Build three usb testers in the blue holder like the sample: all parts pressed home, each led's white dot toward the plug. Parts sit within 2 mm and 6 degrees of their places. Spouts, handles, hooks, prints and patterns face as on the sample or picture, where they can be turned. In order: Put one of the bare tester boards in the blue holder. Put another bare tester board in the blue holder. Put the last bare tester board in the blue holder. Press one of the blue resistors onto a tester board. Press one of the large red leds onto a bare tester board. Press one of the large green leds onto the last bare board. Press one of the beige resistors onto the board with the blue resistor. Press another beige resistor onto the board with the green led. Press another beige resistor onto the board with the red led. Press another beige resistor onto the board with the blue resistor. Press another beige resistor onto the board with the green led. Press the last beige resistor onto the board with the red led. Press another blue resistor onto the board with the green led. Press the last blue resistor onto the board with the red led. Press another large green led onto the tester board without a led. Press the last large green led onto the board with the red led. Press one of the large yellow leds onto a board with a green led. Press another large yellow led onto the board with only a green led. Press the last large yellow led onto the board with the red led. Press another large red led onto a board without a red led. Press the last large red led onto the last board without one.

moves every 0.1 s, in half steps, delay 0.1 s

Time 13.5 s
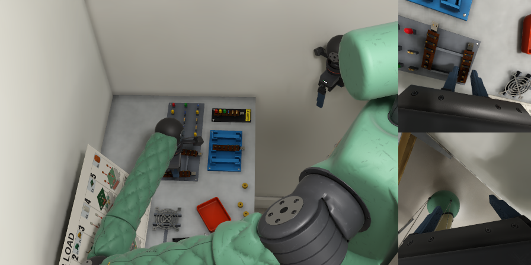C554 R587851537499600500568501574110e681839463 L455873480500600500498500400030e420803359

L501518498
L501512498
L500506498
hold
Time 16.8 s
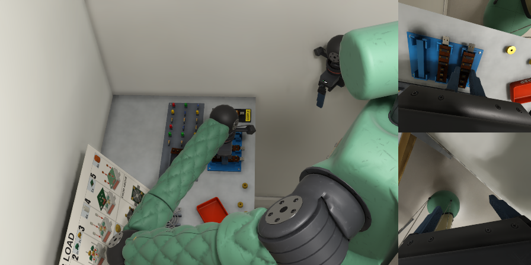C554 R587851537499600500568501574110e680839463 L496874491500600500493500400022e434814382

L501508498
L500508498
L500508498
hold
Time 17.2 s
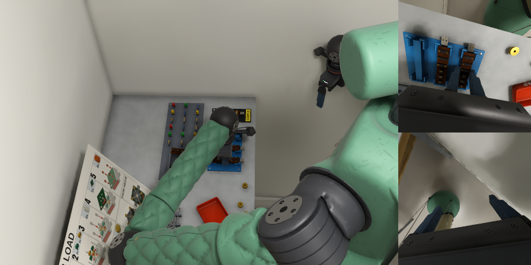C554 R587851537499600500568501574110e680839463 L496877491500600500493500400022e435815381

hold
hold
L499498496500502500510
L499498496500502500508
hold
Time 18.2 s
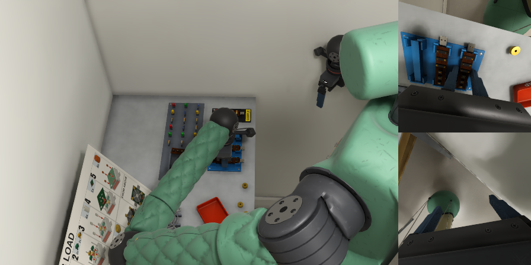C554 R587851537499600500568501574110e680839463 L496877491500600500492500400030e435815381

L494472500
L482470502
L463472509500504500500e481476507
L440480515500506500500e475470506
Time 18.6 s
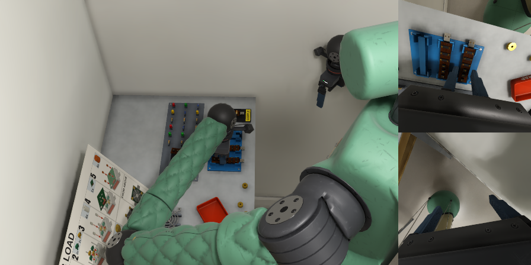C554 R587851537499600500568501574110e680839463 L492871492500600500491500400030e432812382

L419490520500508500500e474468502
L401496525500510500500e473468501
L398498528502510500500e476468504
L407504525502510500500e483476506
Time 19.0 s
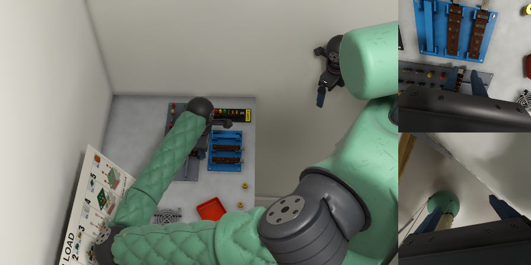C554 R587851537499600500568501574110e680839463 L472871498500600500484500401030e426805381

L430504518500508500500e490484509
L455504509e494490510
L478502503
L490500500
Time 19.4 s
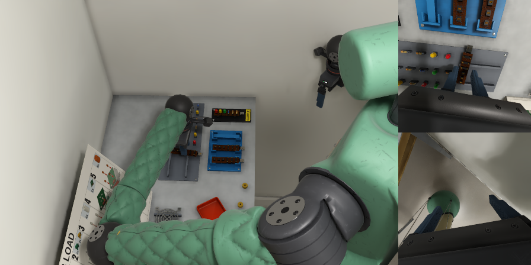C554 R587851537499600500568501574110e681839463 L462872501500600499480500402030e424802382

hold
hold
hold
L500506498
L500516498
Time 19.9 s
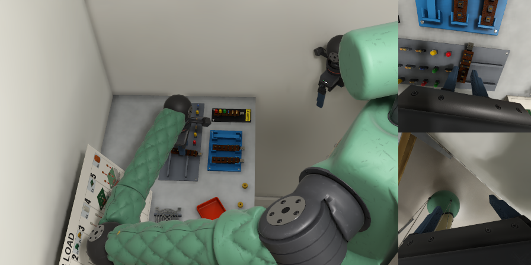C554 R587851537499600500568501574110e681839463 L461873502500600500481500402030e424802382

L501520498500502500500
L501518498
L501512498
L501506496
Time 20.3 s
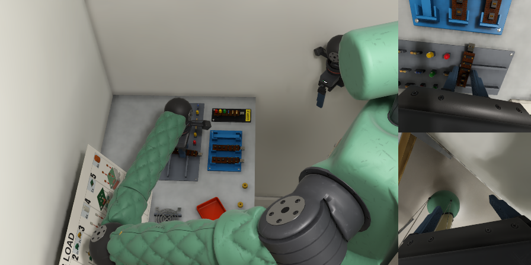C554 R587851537499600500568501574110e681839463 L461877502500600499480499402030e425804382

hold
L500498498
L500498498502500500492
hold
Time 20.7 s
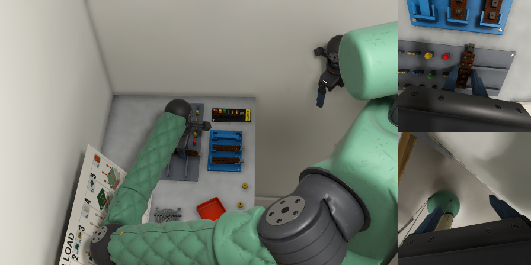C554 R587851537499600500568501574110e681839463 L461877502500600500480500402030e426804382

hold
L500496494498500500492
hold
L500496492500500500492
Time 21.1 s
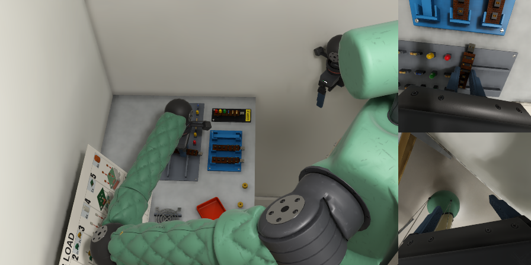C554 R587851537499600500568501574110e681839463 L461878502500600500480500402022e426804382

L500494492
L500484492
L500470492
L507462496498500500500
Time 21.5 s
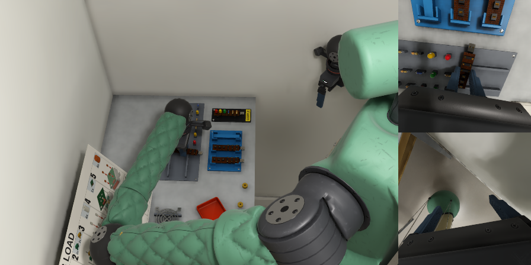C554 R587851537499600500568501574110e681839463 L461876502500600501480501402022e426804381

L520466505
L541476515500496500500
L557484523500494500500e521506542
L573492529500494500500e530510552
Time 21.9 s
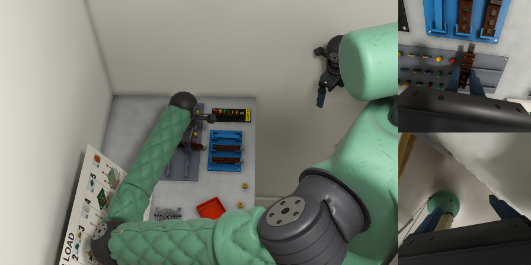C554 R587851537499600500568501574110e681839463 L469870505500600500483500402022e427804386

L582496531500492500500e537518557
L584500530500492500500e543524555
L584500530500492500500e545522557
L575506529502492500500e546520550
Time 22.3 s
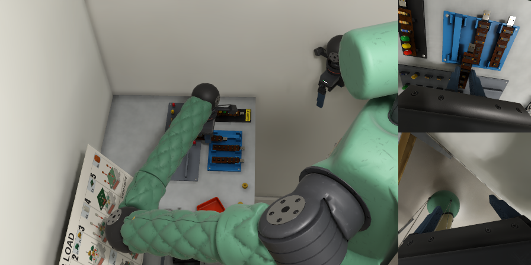C554 R587851537499600500568501574110e681839463 L485870511500600500488500401022e433807394

L566512525502494500500e542520543
L548512517500496500500
L529510507500496500500
L513504501
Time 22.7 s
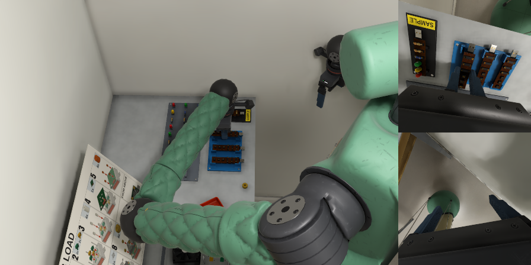C554 R587851537499600500568501574110e680839463 L497873516500600500492500400022e441811403

hold
hold
L500498498
hold
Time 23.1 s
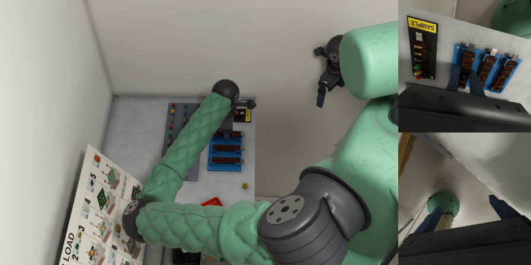C554 R587851537499600500568501574110e680839463 L498873516500600500493500400022e442812403

L500502498
L500508498
L500510498
L499508496
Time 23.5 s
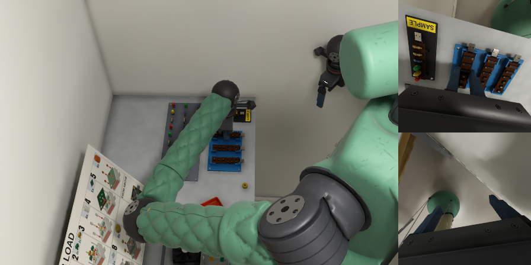C554 R587851537499600500568501574110e680839463 L498875517500600500493500400022e443812403

L499508496
L499508496
L500504498
hold
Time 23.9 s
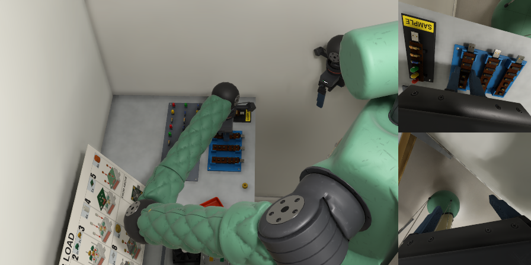C554 R587851537499600500568501574110e680839463 L498877517500600500492500400022e443813403

hold
L500500498500500500510
L500498498500500500508
hold
L500496498
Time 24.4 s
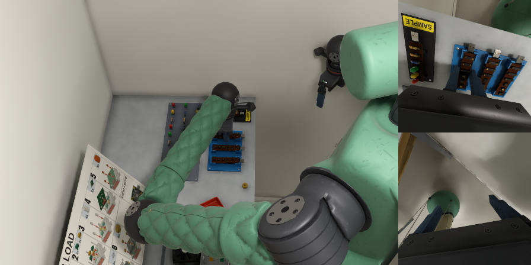C554 R587852537499600500568501574110e680839464 L498877517500600500492500400030e443813403

L501482496
L500470498
L495464505500510500500
L487462516500524500492e486466528
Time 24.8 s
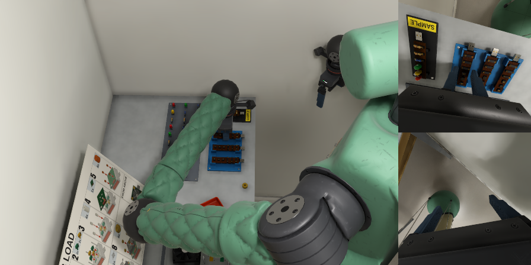C554 R587851537499600500568501574110e680839463 L497872517500600500490500401030e442811404

L474470535500548500500e484452543
L462480553500570500492e487444555
L453490566500584500500e491440562
L452494570500590500500e498440565
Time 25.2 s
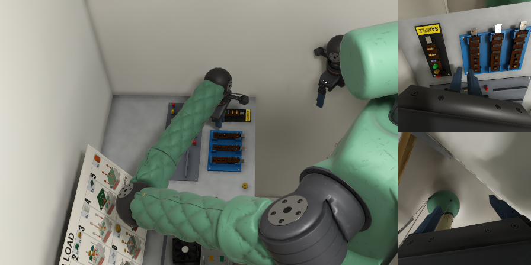C554 R587851537499600500568501574110e680839463 L491868526500600500453500412014e439803411

L450496570500594500500e506444566
L450496570502596500500e514450565
L451502566502592500500e522458563
L454508563502586500500e530466563
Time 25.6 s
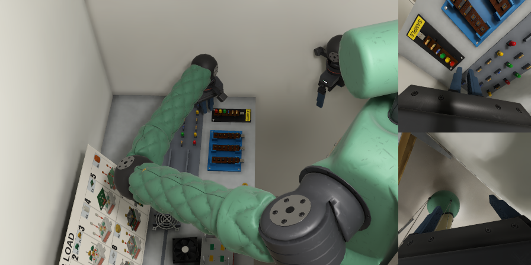C554 R587851537499600500568501574110e681839463 L479869544500600500405500470014e440789426

L463512550500568500500
L475510533500548502500
L487506516502526501500
hold
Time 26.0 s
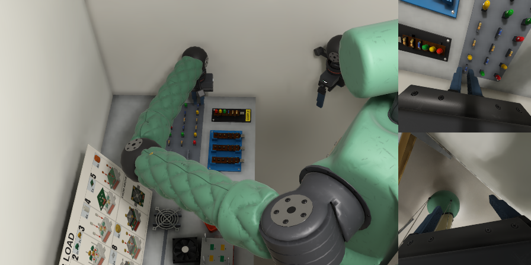C554 R587851537499600500568501574110e681839463 L474872552500600500400500506014e443785432

hold
hold
L499498496500500500500
hold
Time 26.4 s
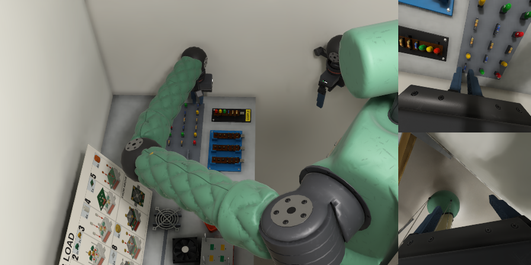C554 R587851537499600500568501574110e681839463 L473872553500600500400500508014e444785433

L501496498
hold
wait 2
L501494498
hold
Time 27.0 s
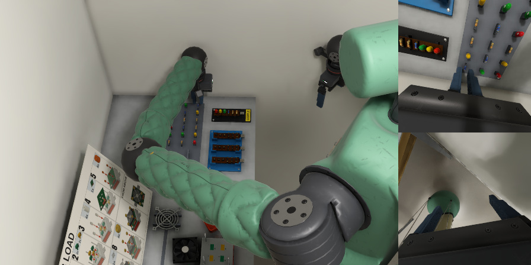C554 R587851537499600500568501574110e681839463 L473872553500600500400500508014e444785433

hold
hold
L499506496
L497516495
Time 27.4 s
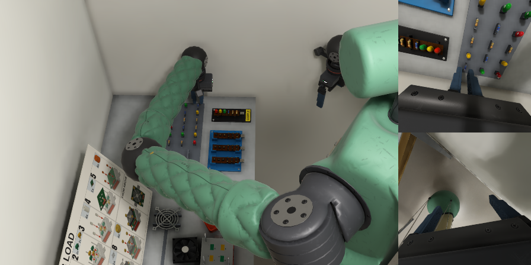C554 R587851537499600500568501574110e681839463 L473872553500600500400500508014e444786433

L499520494
L500518498
L500510498
L500502498
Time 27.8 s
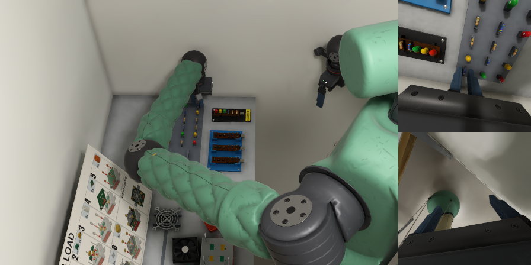C554 R587851537499600500568501574110e681839463 L473876553500600500400500508014e445787433

L501498498
L501498496500500500494
hold
hold
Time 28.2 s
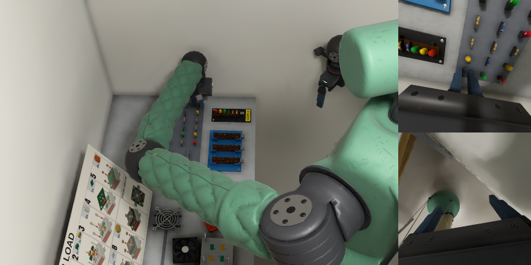C554 R587851537499600500568501574110e681839463 L473877552500600500400500508014e446788433

L501496498
L501496498500500500497
hold
hold
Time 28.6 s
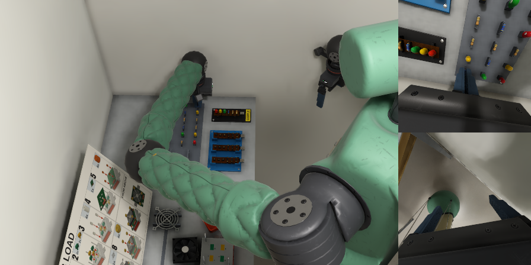C554 R587851537499600500568501574110e681839463 L473877552500600500400500508003e446788433

hold
L500488498
L500472498
L502460491
L506458482e485484498
L514464464e478488485
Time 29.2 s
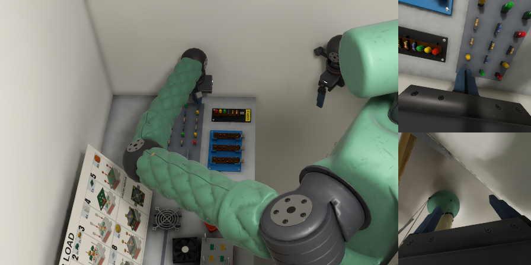C554 R587851537499600500568501574110e681839463 L473871552500600500400500508003e442785432

L523474443e472498470
L529486425e471508458
L536494413e469514450
L538496406e470516448
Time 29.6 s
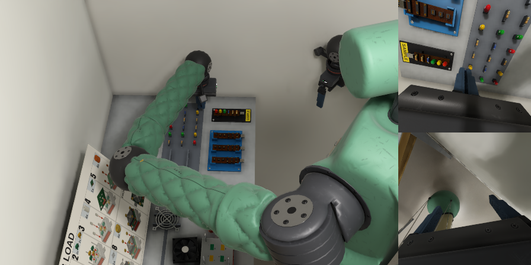C554 R587851537499600500568501574110e681839463 L478867539500600500400500508003e434785421

L540498403e472516445
L540498405e475514449
L540500403e477514448
L540500403e479514448
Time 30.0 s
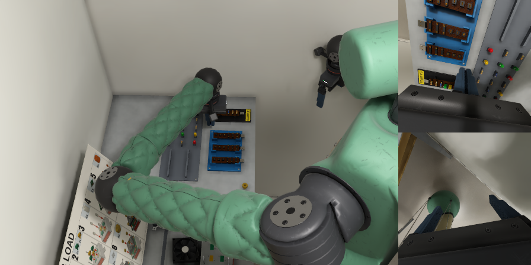C554 R587851537499600500568501574110e681839463 L486867521500600500400500508003e428787411

L539500401
L537506408
L533512418
L526514438
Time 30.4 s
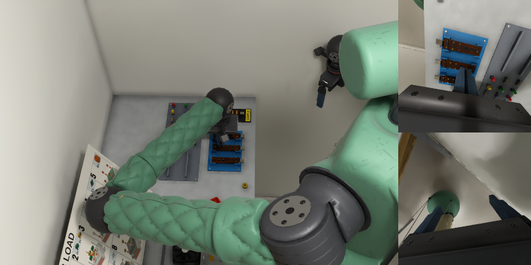C554 R587851537499600500568501574110e681839463 L495868499500600500400500508003e423792396

L518512458
L509508477
L503502489
hold
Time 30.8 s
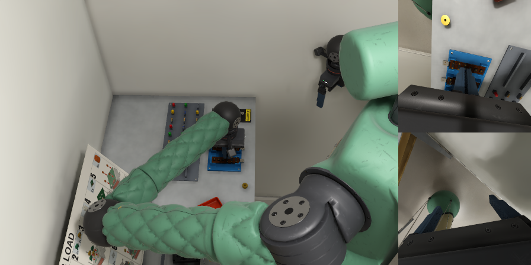C554 R587851537499600500568501574110e680839463 L498871491500600500400500508003e422794393

hold
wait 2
L500498498
L500500498
L500500498
